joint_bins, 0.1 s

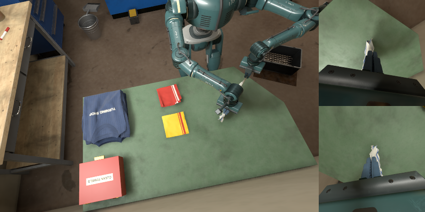R joints 85 9 -84 51 83 -83 -92, 616 -52 973, 10 10 -99, -71 -69 -14, 2. L joints 94 38 -97 114 83 -89 31, 422 140 976, 10 10 -99, 70 69 15, 2. Torso joints 422. Base. Camera 875 -401 1843, -39 -1 -92, 17 98 -8

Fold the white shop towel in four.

124 130 127 132 126 131 130 0 124 126 125 129 121 130 132 0 128 128 128 128
